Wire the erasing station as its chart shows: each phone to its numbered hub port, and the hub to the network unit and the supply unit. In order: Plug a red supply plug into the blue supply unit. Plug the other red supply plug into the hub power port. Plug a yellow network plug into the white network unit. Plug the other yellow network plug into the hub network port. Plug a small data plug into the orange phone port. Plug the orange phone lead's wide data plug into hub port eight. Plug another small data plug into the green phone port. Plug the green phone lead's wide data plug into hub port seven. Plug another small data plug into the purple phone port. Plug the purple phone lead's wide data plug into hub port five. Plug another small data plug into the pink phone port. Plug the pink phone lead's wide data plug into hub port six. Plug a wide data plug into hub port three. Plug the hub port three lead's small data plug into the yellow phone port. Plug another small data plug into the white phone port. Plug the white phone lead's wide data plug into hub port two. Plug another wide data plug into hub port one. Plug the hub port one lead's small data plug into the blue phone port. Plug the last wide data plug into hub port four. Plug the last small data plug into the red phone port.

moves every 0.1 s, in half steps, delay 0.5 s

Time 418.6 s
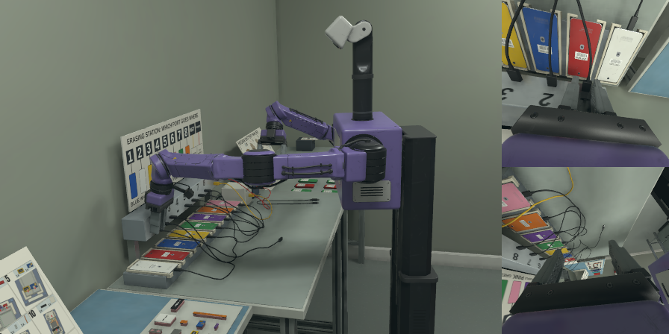C514 R515610727483582445596500471084e600600769 L422634620480598506470500405026e504575572

L630488497497566492500
L643506520495576494500e527504419
L640522549494578492500e518510454
L633532570494578492500e507516482
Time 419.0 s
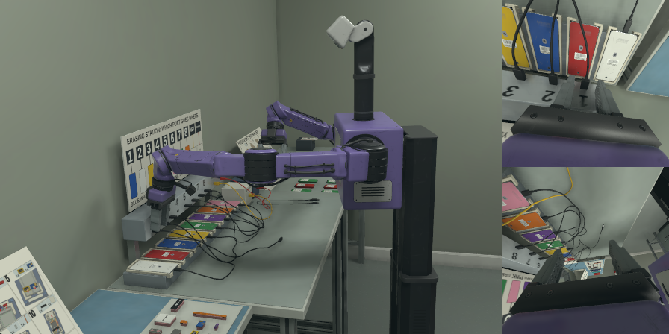C514 R516610727483582445596500471084e600600769 L424630619480598506469500405040e505573569

L629534581494576492500e496518505
L629536581492574493500e492520516
L630536579492574493500e489520528
L630536579492574496500e485518536
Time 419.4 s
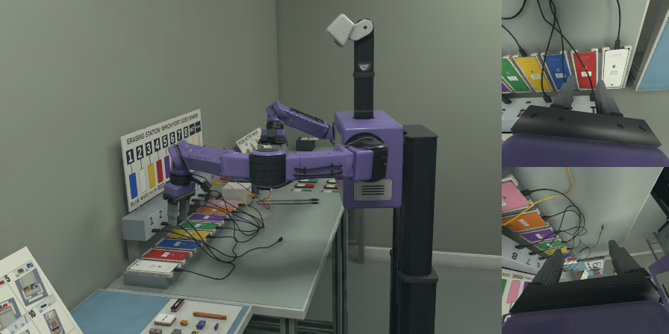C514 R516610727483582445596500471084e601599769 L442627618485598510441499419040e509571553

L630536579492576496500e484516545
L626534580492574499500e484520552
L625534579492574499500
L625534579492574499500
